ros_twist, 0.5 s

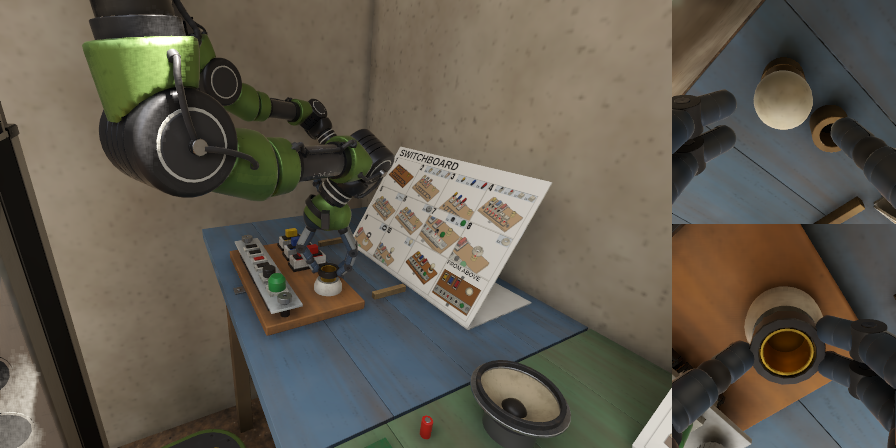R 390 -65 891, 4 0 -100, 82 -57 3, 35, tips 0 -26 144, 12 26 146, -12 26 146. L 635 340 926, 0 0 -100, 57 -82 0, 55, tips 0 37 146, 12 -35 146, -12 -36 147. Base. Camera 73 -599 1226, 49 79 -36, 85 -52 3

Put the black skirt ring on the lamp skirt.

right_twist: {linear: {x: -0.001, y: -0.001, z: -0.005}, angular: {x: 0.00, y: 0.00, z: 0.00}}
right_gripper: {position: 0.020}
right_thumb: {thumb_x: 0.000, thumb_y: 0.000, thumb_z: 0.000}
right_index: {index_x: 0.000, index_y: 0.000, index_z: 0.000}
right_middle: {middle_x: 0.000, middle_y: 0.000, middle_z: 0.000}
left_twist: {linear: {x: 0.000, y: 0.000, z: 0.000}, angular: {x: 0.00, y: 0.00, z: 0.00}}
left_gripper: {position: 0.055}
left_thumb: {thumb_x: 0.000, thumb_y: 0.000, thumb_z: 0.000}
left_index: {index_x: 0.000, index_y: 0.000, index_z: 0.000}
left_middle: {middle_x: 0.000, middle_y: 0.000, middle_z: 0.000}
cmd_vel: {linear: {x: 0.000, y: 0.000}, angular: {z: 0.000}}
